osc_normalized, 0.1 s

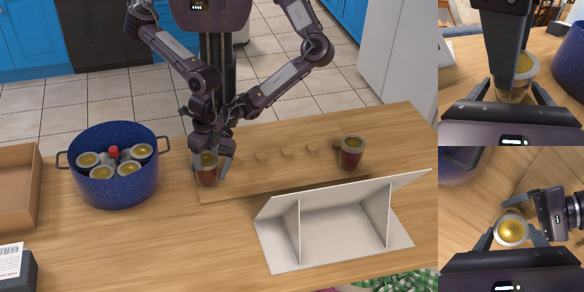R 575 11 110, 0 0 -100, -83 56 0, 73. L 570 12 50, 84 -30 -44, -33 -94 0, 90. Base. Camera 1666 139 1115, -75 -6 -66, -6 100 -3

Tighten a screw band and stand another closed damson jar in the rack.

[0.001, -0.004, 0.060, 0.000, 0.002, 0.130, -0.15, -0.059, 0.021, 0.032, 0.000, 0.000, 0.000, -0.64, 0.000, 0.000, 0.000]
